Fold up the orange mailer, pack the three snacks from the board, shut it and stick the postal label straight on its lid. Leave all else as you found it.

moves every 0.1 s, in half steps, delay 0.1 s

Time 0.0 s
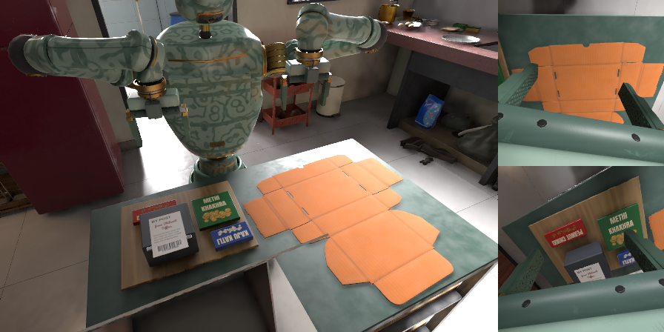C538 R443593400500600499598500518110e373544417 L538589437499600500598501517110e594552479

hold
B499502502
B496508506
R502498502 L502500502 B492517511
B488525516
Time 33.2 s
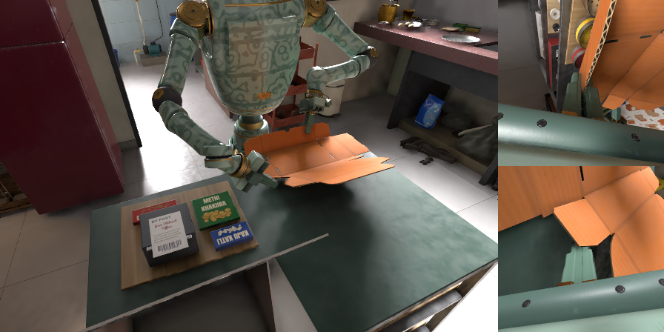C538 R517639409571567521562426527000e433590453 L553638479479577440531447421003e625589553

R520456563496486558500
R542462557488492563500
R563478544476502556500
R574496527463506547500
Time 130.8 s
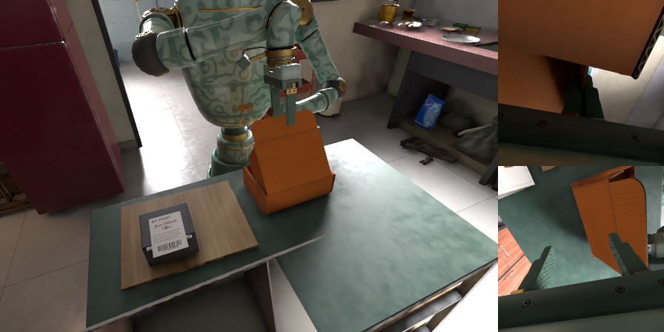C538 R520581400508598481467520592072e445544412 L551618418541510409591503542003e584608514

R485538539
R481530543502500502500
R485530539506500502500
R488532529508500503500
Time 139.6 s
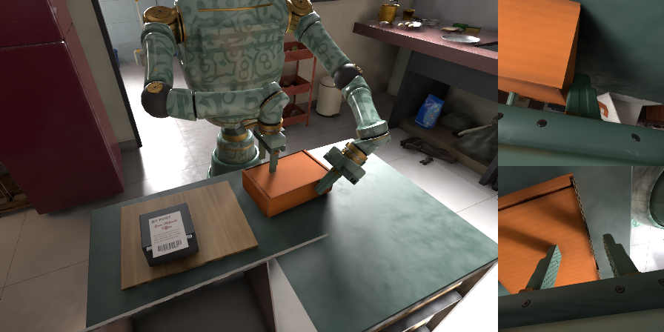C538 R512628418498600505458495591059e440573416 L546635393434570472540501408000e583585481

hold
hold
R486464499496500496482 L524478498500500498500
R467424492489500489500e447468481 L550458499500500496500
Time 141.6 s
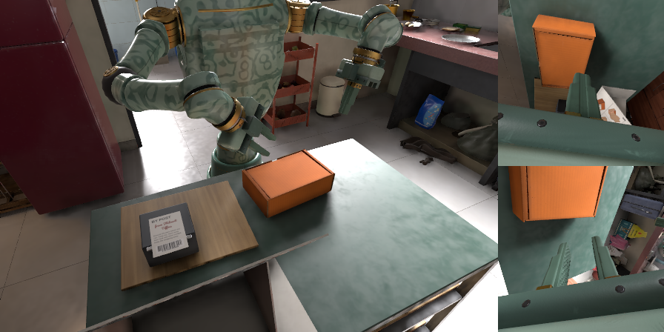C538 R511588384563570533542434562031e421562413 L561584420472593476542489410000e610553495

R536468444551552485500 L495480508
R533470446547548487500
R520482465530530492500
R507492488510512495500
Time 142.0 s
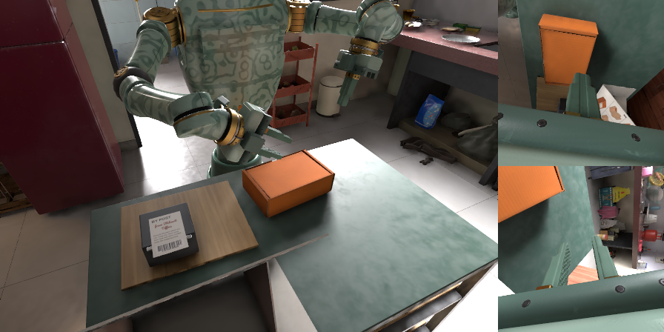C538 R518582373580552530548414519031e428562412 L560580421473594477542490410000e610549495

hold
L498498502
hold
B500496500
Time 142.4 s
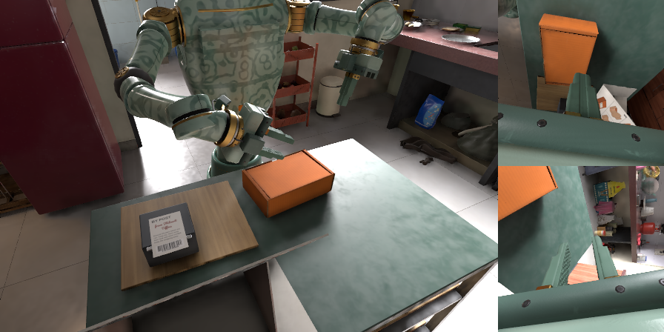C538 R519581372581550529547413516031e428562412 L560580421473594477541490410000e610549494

B501487500
B501477501
B501467501
B502459501
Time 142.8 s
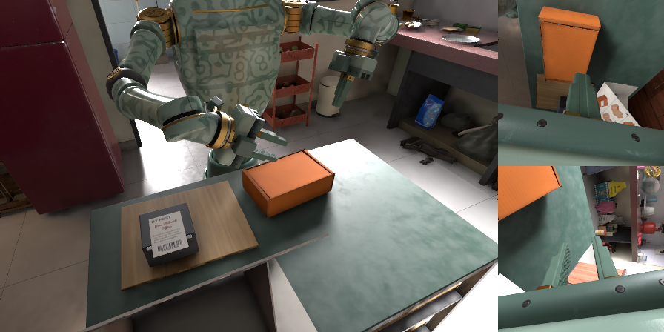C538 R513581370581550529547414517031e424562410 L555580419473593477542490410000e605549493

R498498500 B503452501
B503446502
B502440502
B502437502
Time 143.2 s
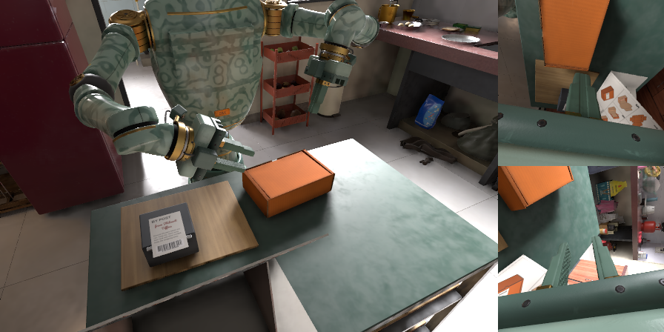C538 R497581362581550530547414517031e407562402 L539580412473593477542490410000e588549485

B503435501
B503435501
B503437502
B503440502
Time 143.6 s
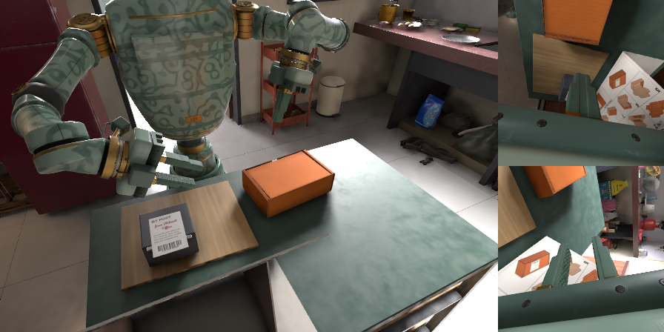C538 R470581349581550530547414517031e383562390 L512580399473594477542490410000e564549474

B503444501
B502450501
B502457501
B501466501
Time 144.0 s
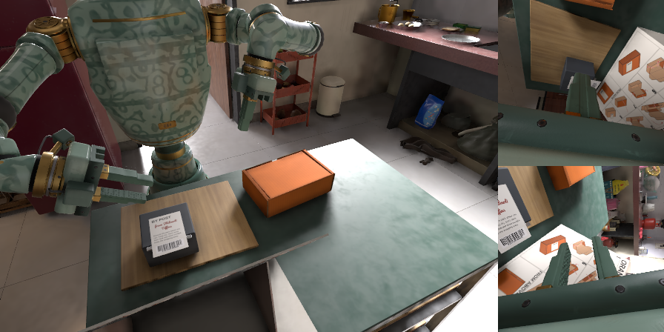C538 R451581340581550530547413517031e362562380 L491580390474594477543490410000e542549465

B501475501
B501485501
hold
hold
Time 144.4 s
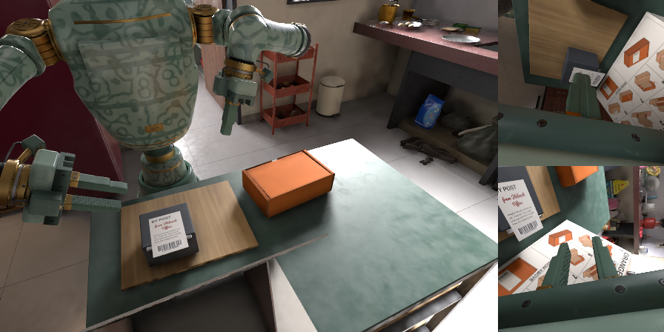C538 R443581336581550531547413517031e352562375 L483580386474594477543490410000e532549460

hold
hold
hold
hold
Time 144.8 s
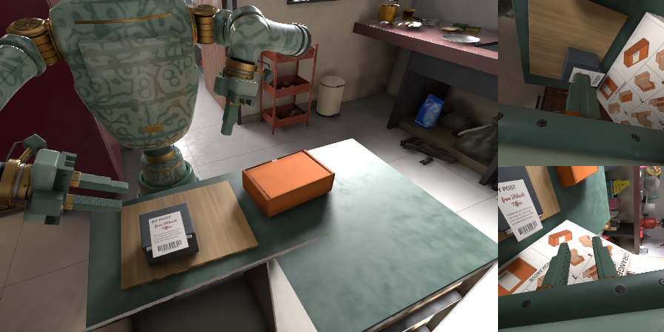C538 R443581336581550531547414517031e352562375 L484580386473594477543490410000e532549460

hold
R500500502 L500500502
R500512500e504522500 L500510500e502508498
R500528500e504546498 L500526500e506522498
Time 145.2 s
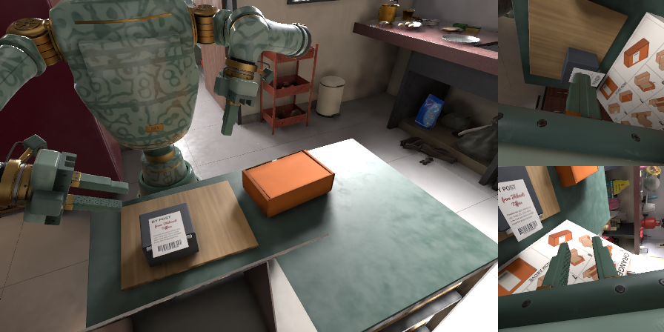C538 R443581336581550530547414518031e352562375 L484581386473593476543490410000e532549460

R502544500e502564496 L500544498e508538495
R502552500e502568496 L500552498e508546495
R500552500502500500500e500564496 L500550500e508546495
R498544500e497556492 L500542502e508542495
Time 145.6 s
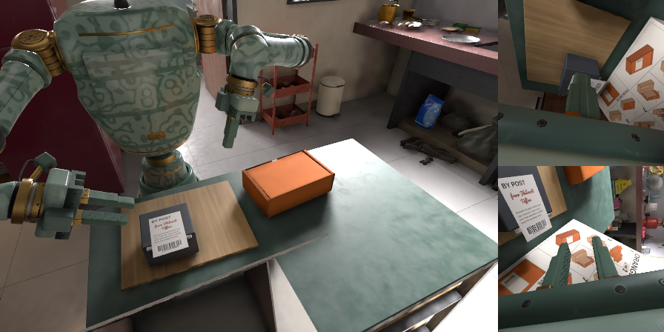C538 R443592336581550531547414517031e353574374 L484590386473594477543490410000e534556460

R498542500500500500500e495556492 L500542502e510540493
R500540502e495554490 L498540500e510540493
R500540502e493554490 L500540500e510540493
R500538502e493554490 L500540502e510540493
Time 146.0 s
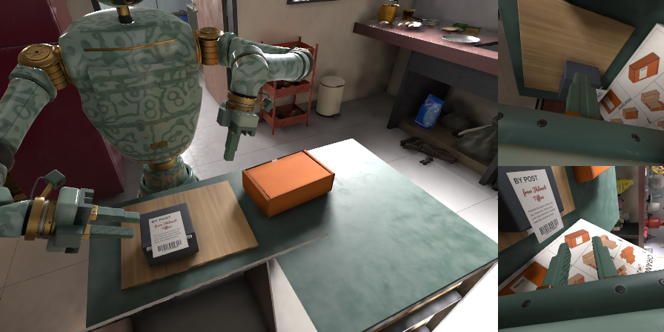C538 R443601336581550531547414517031e352586373 L484599386473594476543490410000e536565459

R498538502e493554490 L498540504e510542493
R498534502e491550489 L498536502e510538493
R500522502e491542487 L498522502e510528493
R500506502e493524492
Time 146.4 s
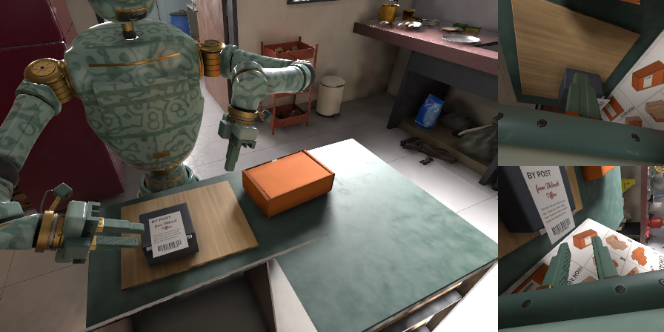C538 R443609336581550531547414517031e350597371 L484608386473594477543490410000e538574457

hold
R498494504498500498500
hold
hold
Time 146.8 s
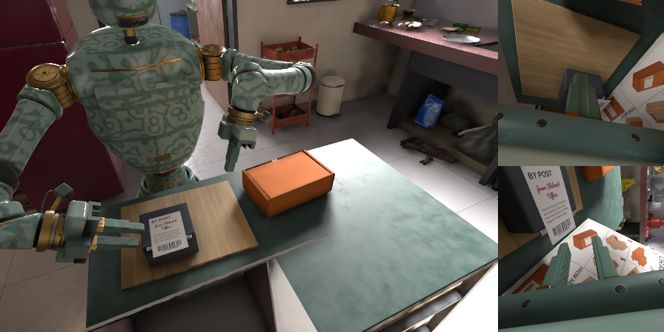C538 R443608337581550530547413517031e349600370 L484607386473593476543490410000e538575457

R494534496509500477500
R490562497517500457500
R492572497519500453500
R504556502515500461500
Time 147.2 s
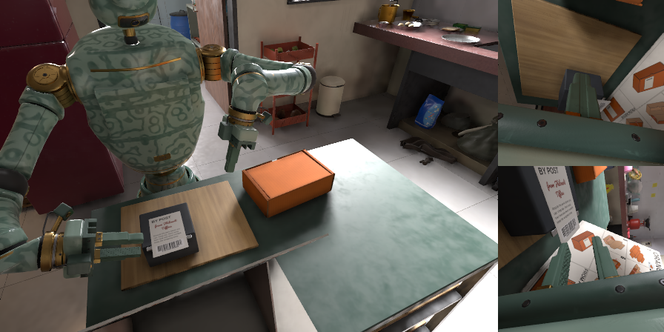C538 R442617336589531533529405510031e349608373 L484608386473594477543490410000e538575457

R521540511510500473500
R531528516505500482500
R539516517503500490500
R541510517
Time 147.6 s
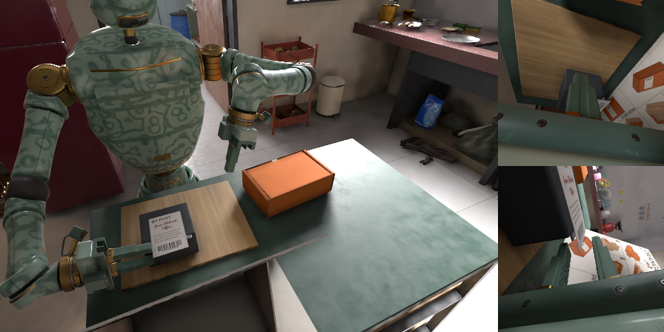C538 R445624337593513535512401505031e355617379 L484608386473594477543490410000e538575457

R529502512
R512500505500502500470
hold
hold
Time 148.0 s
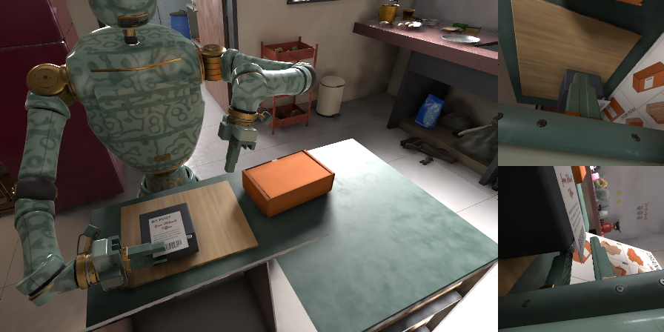C538 R451625339593511535510401503010e358618380 L484608386473594477543490410000e538575457

hold
hold
hold
R500490498
R503474492496498500500
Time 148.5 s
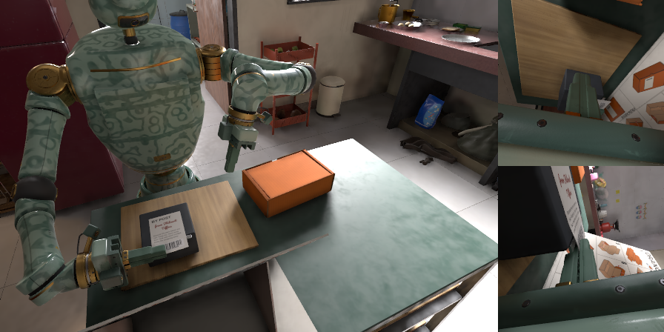C538 R451625339593510535510401503000e358619380 L484608386473594477543490410000e538575457

R507454484492500499500 L500498502
R509442479488500499500
R507426478482500499500
R507420480478500497500
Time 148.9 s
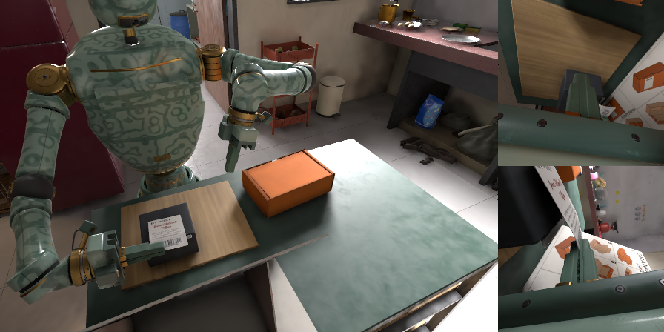C538 R453617336593512534509401508000e360615377 L484608386473594477543490410000e539575457

R505446488
R502478496
R500496500498500500500
hold
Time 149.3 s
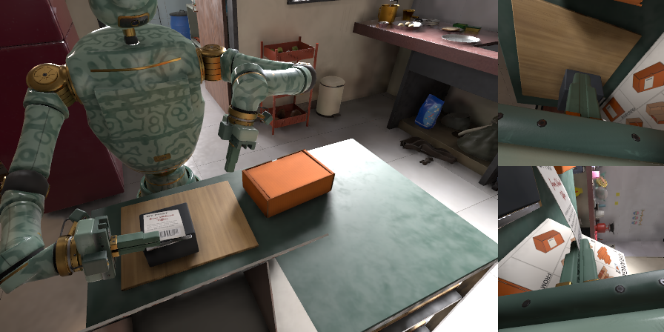C538 R454606333593514533509402518000e361609374 L484608386473594477543490410000e539575457

hold
hold
R498490502e502492504 L498490502e498490502
R498472502e507476508 L498474502e496472506
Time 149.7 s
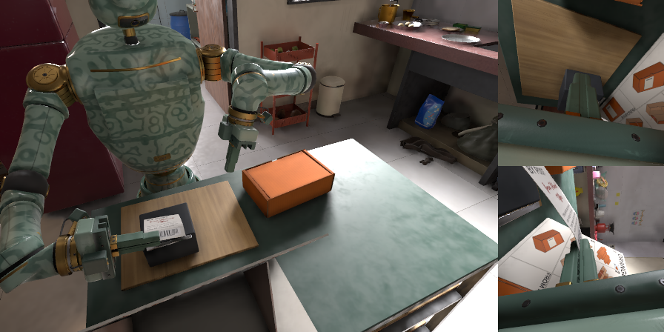C538 R454606333593514533509402519000e361609374 L484608386473594477543490410000e539575457

R498454504e513458511 L498456504498500500500e493458509
R498446504e515448513 L498446504e491450509
R500446502e515444511 L500446502e490448507
R500452500e515446511 L500452500e490452507
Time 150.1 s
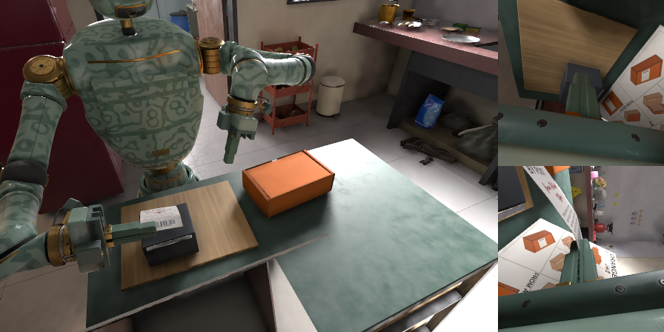C538 R453597334593514533508402519000e363601376 L484600387473593476543489410000e537567458

R500456500e515448511 L500456500e490456507
R500458500e515448511 L500458502e490458507
R500460502e513448511 L500462502e492460505
R500464500e513448511 L500464500e490460505
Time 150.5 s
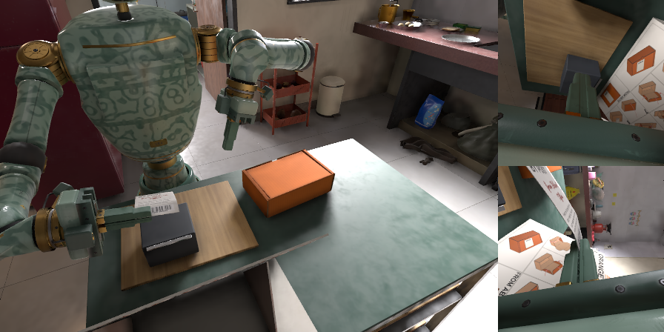C538 R454588334593514533508402519000e366590378 L484590387473593476543489410000e535558459

R500464500e515448511 L500462500e490460505
R500464500e517446511 L500462500e492462505
R500472500e521446513 L500470500e492466505
R500486500e519460509 L500486500e494478502
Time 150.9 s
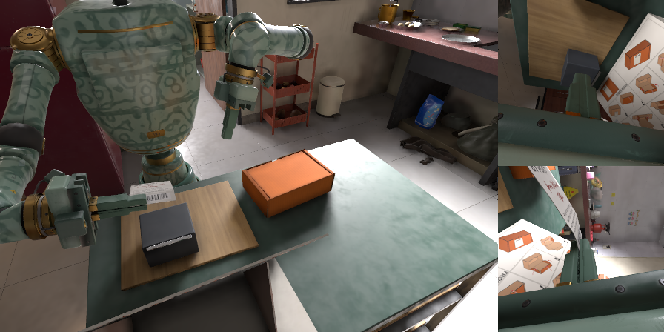C538 R454580334593514533508402518000e369579380 L484582387473593476543489410000e534549460

Re510484505 L500498500502500500500
hold
R500498498
hold
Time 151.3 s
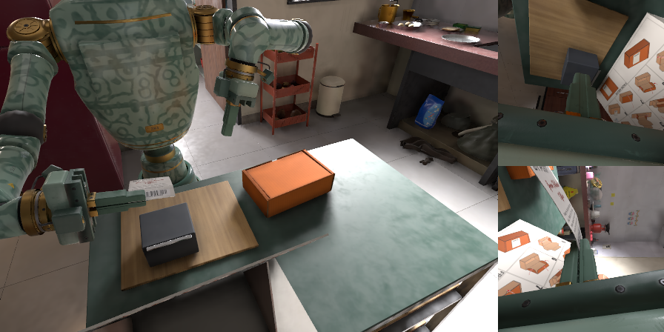C538 R454579333593514533508402518000e372574381 L484581386473594477543490410000e533547461

hold
B500502500
B500509500
B499518499
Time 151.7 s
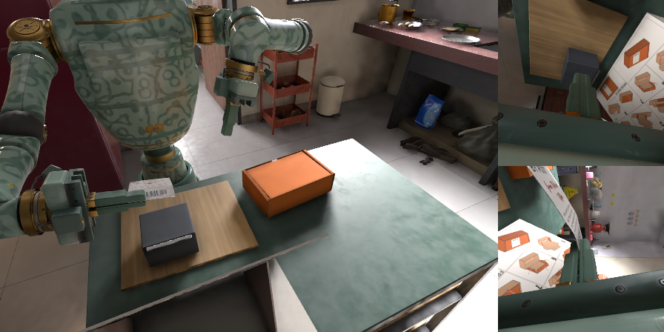C538 R454579333593514533508402519000e372574381 L484581386473594477543490410000e533546461

B499526499
B499534499
B498542499
B498548498
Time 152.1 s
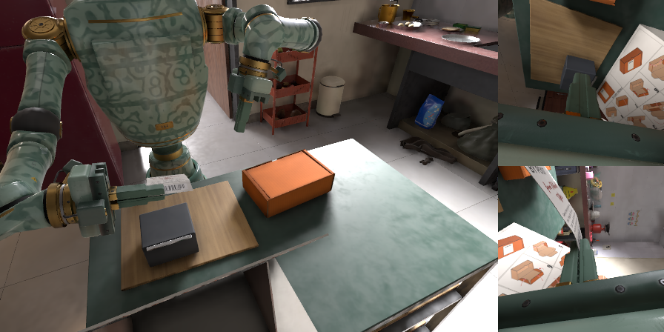C538 R463579338593514533508402519000e381574385 L493581391474594477543490410000e542546465

B498553498
B498557498
B497560498
B497561498
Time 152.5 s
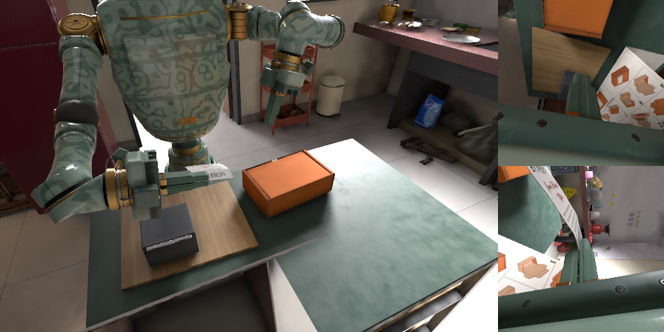C538 R482579346593514532509402518000e400574395 L512581399473594477542490410000e562546473

B498560498
B498559498
B498557498
B498553498
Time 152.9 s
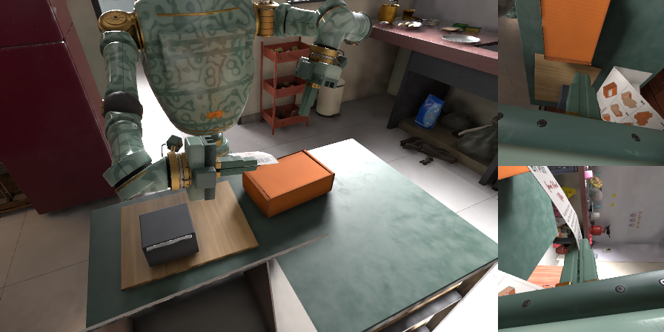C538 R504579357594514532509402518000e423574406 L535581409473594477542490410000e585546483

B498547499
B498541499
B498534499
B499527499
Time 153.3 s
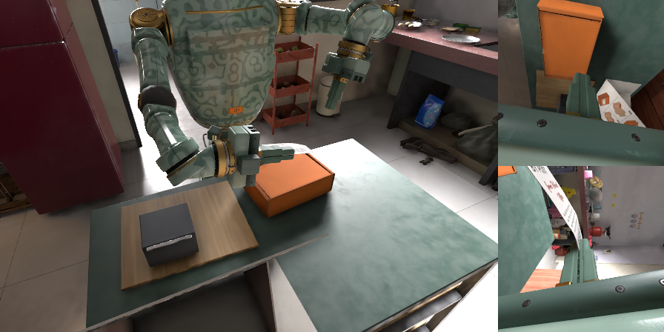C538 R522579365594515531509402518000e441574414 L553581418473593477541490410000e603546491

B500518500
B500509500
hold
hold
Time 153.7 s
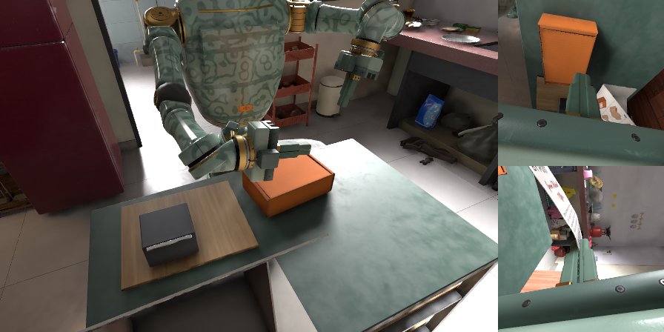C538 R529579368594515531509402518000e448574417 L561581421473593477541490409000e610546494

hold
hold
hold
hold
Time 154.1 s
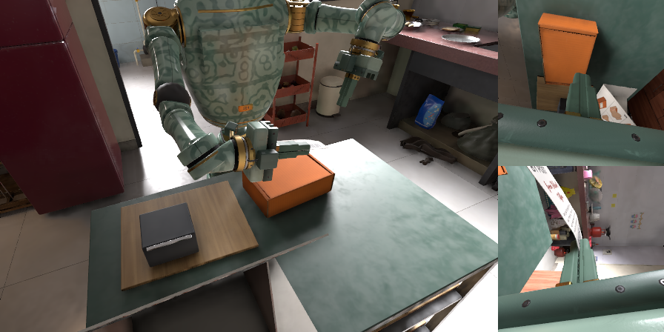C538 R529579368594514531509402518000e448574418 L560581421473594477541490409000e610546494

R490536533500496500500 L484528501502498498500
R484572565500492500500 L472558502504496494500
R477592580500490498500 L464572502506496494500
R477590582500488498500 L464570502506496494500
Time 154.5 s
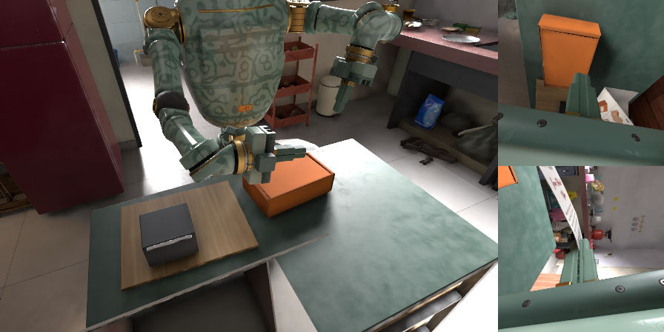C538 R527586374593515534509402519000e444583421 L557587421475594478542491410000e609549493

R477590584500488498500 L466570502506496494500
R479588580500488498500 L466570504506496494500
R482578561500490498500 L458558509504498494500
R489566541 L449546515
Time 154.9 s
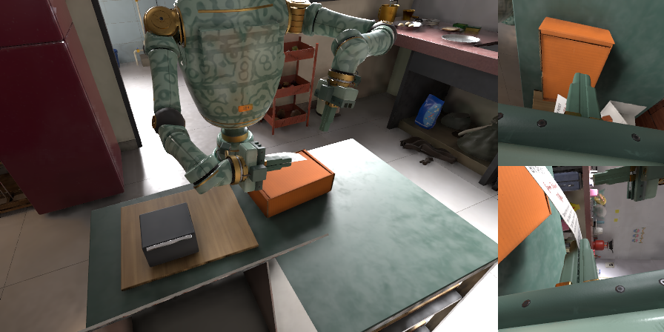C538 R523604390591514540506402520000e437599432 L550602421480596482545493411000e605555488

R493552520500496500500 L443534518
R499542508 L437528518
R500534500 L430524509
R502528498 L426524495
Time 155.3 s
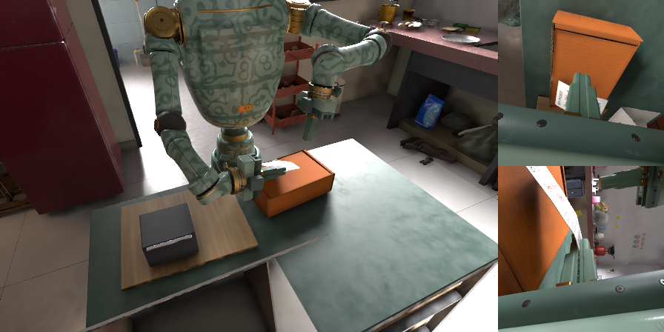C538 R522616396589513543505402520000e437602436 L539610424482597483545492411000e601559483

R502520496 L414528476
R502516498 L407532462
R500512498 L419536463
R500508500 L442540474
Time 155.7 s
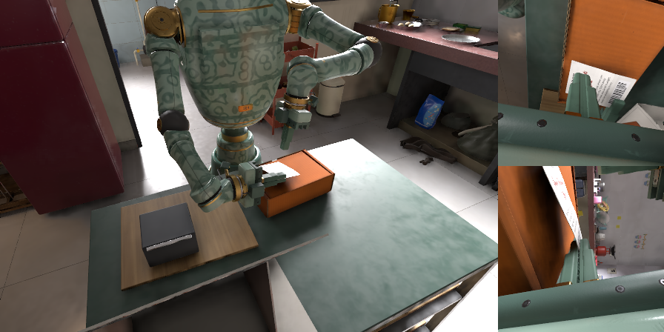C538 R522621395589513543505402520000e440601435 L521616420482597483545493411000e589563473

R500504500 L469540488
L490538497
L500530500
L502520500
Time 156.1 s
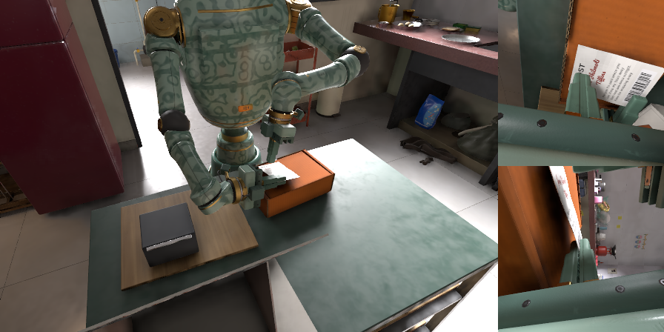C538 R522623395589513543505402520000e440601435 L513624416482597483545493411000e581568469

hold
hold
hold
L500500500
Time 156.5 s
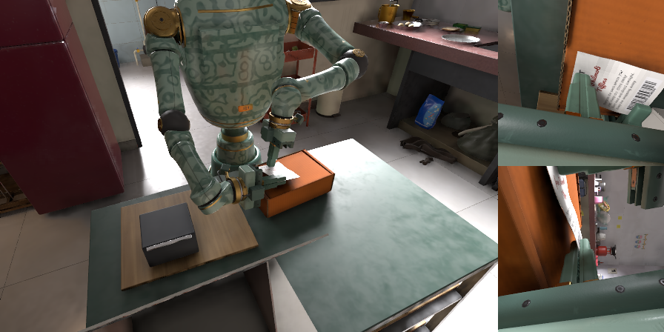C538 R522623395589513543505402520000e440601435 L513627416482597483545493411000e581570470

L500502500
L498504502
L498504502
R500498502 L500504502
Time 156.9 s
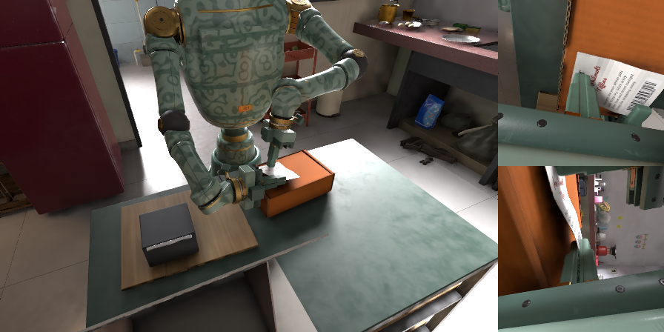C538 R522623395589513543505402520000e440601435 L513628416482597483545493411000e581571470

L500504502
hold
hold
R502498498500502502510 L500506502
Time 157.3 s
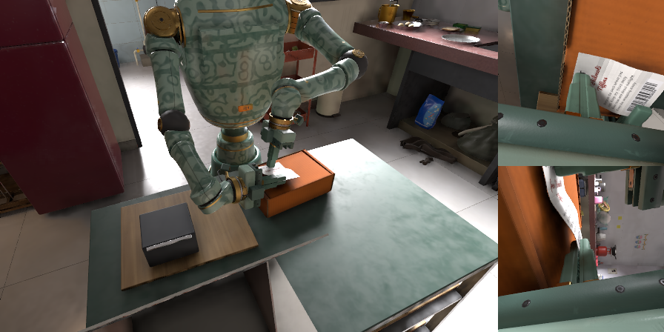C538 R522623395589513543505402520000e440601435 L513628416482597483545492411000e581571470

R506494494498502502509
R513492481498502504500 L500504502
R518492465501502508500
R515500457499502520500
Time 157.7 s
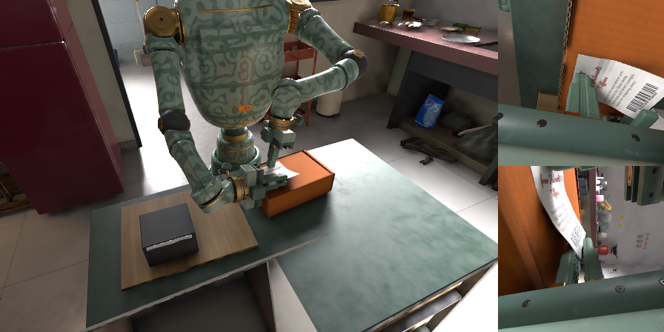C538 R523622393589515542507402521009e441600433 L513628416482597482545492411000e581571470

R511512459498502534500
R504526464495504548500
R498536468494504555500
R495548480489504551500
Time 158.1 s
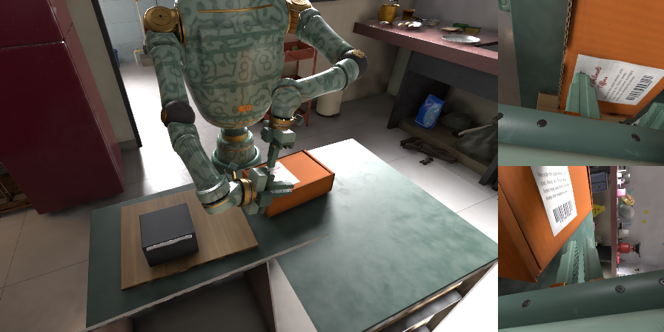C538 R526624385584535541528406521009e448589426 L513628416481597483545492411000e581571470

R496552496485502541500
R495540508488500525500
R493518512
R495506510498500502500
